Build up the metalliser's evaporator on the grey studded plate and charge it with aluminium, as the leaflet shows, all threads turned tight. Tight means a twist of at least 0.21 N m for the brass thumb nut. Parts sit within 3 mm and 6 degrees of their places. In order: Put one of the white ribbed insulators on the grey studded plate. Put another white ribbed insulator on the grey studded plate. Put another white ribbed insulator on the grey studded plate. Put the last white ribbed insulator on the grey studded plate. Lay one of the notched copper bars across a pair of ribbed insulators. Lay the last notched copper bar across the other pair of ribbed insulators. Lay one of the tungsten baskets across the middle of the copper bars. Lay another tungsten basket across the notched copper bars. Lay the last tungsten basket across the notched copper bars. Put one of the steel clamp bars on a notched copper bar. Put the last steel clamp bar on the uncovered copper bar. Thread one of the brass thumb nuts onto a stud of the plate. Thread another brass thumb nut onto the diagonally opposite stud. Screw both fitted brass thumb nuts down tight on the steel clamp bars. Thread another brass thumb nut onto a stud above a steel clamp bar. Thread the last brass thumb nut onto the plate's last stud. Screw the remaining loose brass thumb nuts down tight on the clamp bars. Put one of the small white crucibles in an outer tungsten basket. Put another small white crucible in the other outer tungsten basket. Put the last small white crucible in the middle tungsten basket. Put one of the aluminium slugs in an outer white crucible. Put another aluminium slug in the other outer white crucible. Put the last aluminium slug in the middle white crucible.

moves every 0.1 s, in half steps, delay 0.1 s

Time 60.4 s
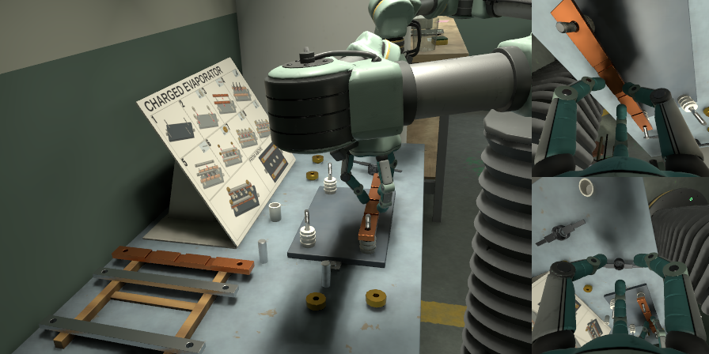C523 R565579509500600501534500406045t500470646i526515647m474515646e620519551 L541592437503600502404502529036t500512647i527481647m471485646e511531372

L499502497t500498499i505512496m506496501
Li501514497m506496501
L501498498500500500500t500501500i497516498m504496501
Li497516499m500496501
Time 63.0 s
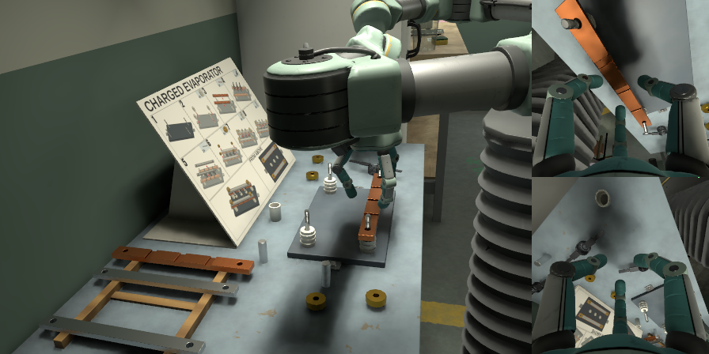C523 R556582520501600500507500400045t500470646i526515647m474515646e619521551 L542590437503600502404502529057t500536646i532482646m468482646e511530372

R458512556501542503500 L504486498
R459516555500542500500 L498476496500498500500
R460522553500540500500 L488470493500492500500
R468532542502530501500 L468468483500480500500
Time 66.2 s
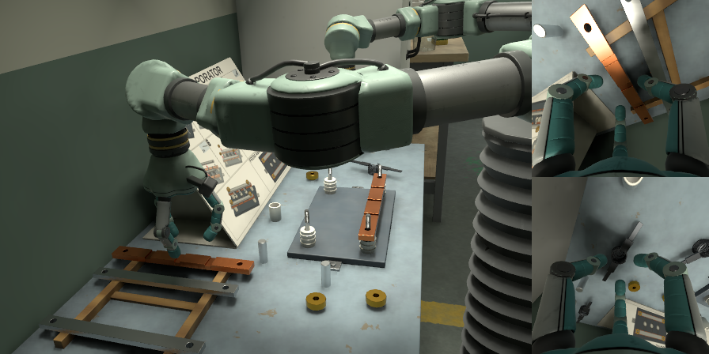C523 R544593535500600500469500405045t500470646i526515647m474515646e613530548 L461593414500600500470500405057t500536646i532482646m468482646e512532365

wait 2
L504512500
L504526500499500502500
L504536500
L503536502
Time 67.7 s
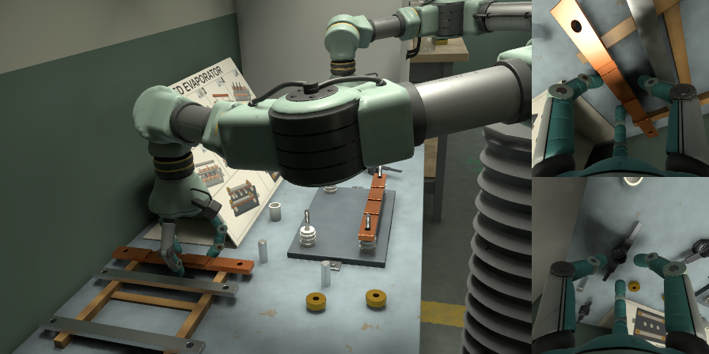C523 R544593535500600500469500405045t500470646i526515647m474515646e613530548 L461602414500600500470500405055t500535647i531482646m469482646e513537365

Lt500488501
Lt500484498
hold
Lt500481494i500501500
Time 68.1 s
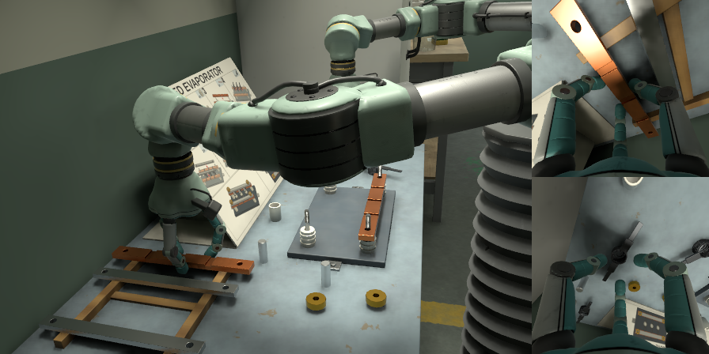C523 R543593535500600500469500405045t500470646i526515647m474515646e613530548 L461602414500600500470500405042t500522649i528483646m472483646e513537365

L503496502t500480492i500504500m500503500
Lt500478490i500507500m501505500
Lt500477488i500511500m501510500
Lt500475486i500515499m501514499
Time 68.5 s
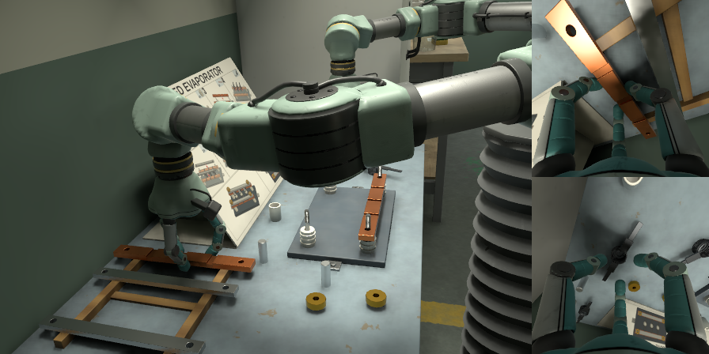C523 R543593535500600500469500405045t500470646i526515647m474515646e613530548 L461602414500600500470500405040t500515648i528479647m472480647e513537365

Lt500474484i497516498m502516498
hold
L503492502
L503470502
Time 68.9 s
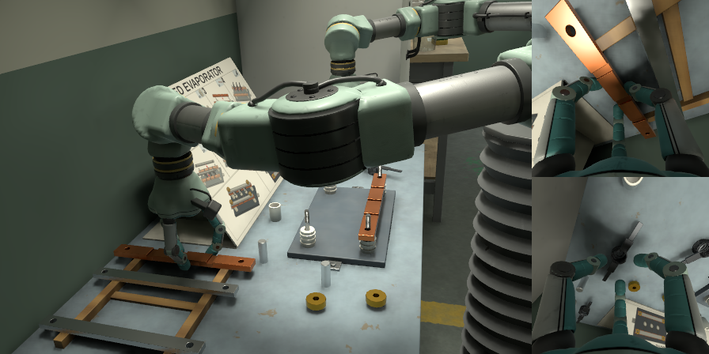C523 R544593535500600500469500405045t500470646i526515647m474515646e613530548 L461602414500600500470500405040t500514648i528479648m472480647e513537365

L504440500500502500500
L506410497500510500500t500497498i500506498m500506498
L513392489500518500500t500495497i500511497m501510497
L530402476500530500500t500492496i500514496m500514496
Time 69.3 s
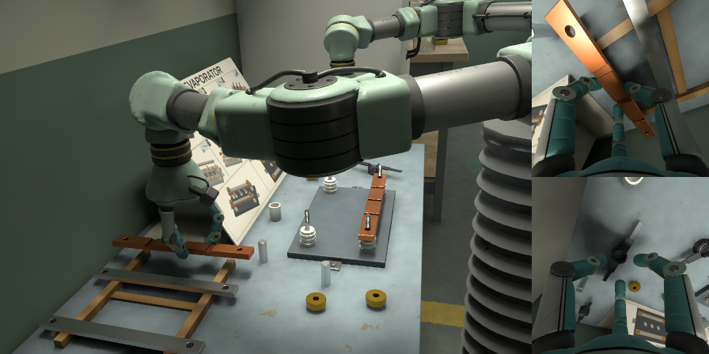C523 R543594535500600500469500405045t500470646i526515647m474515646e613530548 L461595414500600500468500405040t500515648i528479648m472479648e512533365

L546422462500540500500t500485494i499515496m501515496
L561452448500544500500t500478490i499515497m502515496
L568474440500546500500t500476489i498514498m502510498
L574490437501546498500
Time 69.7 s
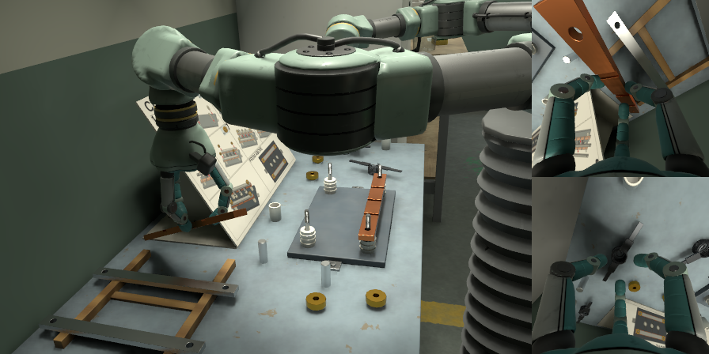C523 R544593535500600500469500405045t500470646i526515647m474515646e613530548 L469581407500600500446500416027t500505644i530491645m472495643e516525351

L573500439501546498500t500511506i498489503m499488504
L578502446501546498500t500515508i500487503m499488503
L570500460499538497500
L545498478498524499500
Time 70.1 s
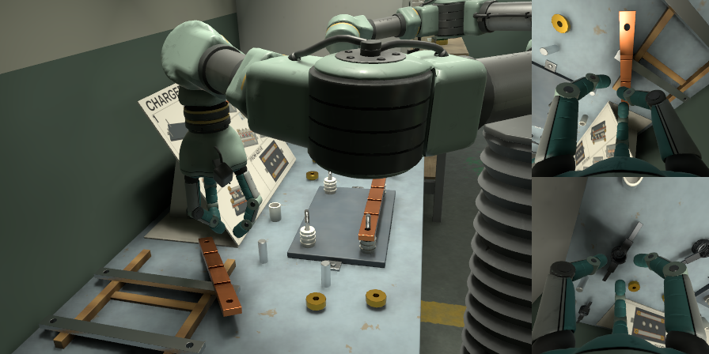C523 R544593535500600500469500405045t500470646i526515647m474515646e613530548 L480581398500600501427500432028t500507645i527488646m473488646e521525339

hold
hold
hold
L503496499500500500500t500515500i496502500m504502500
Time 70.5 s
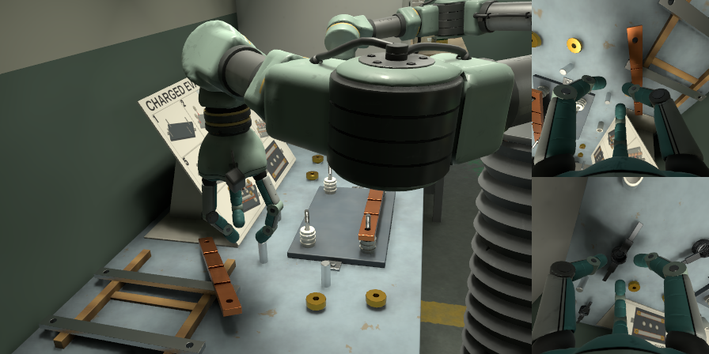C523 R544593535500600500469500405045t500470646i526515647m474515646e613530548 L485581395500600500420500440034t500512647i527484647m472484646e523525335

Lt500524500i503498500m497498500
Li505497500m496497500
Lt500513499
L503498502
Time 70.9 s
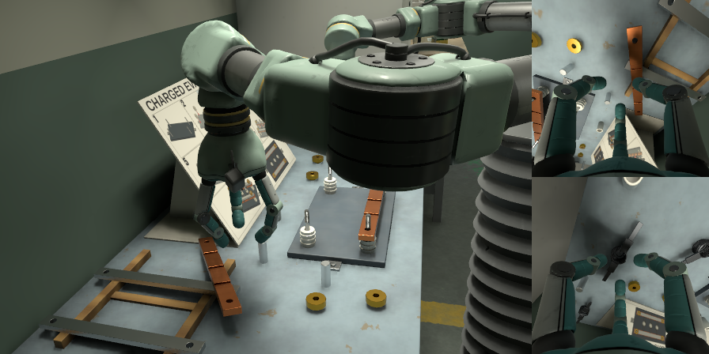C523 R544593535500600500469500405045t500470646i526515647m474515646e613530548 L485581395500600500420500440049t500532647i529483647m471483646e524525335

hold
hold
hold
hold
L490496517496512502500
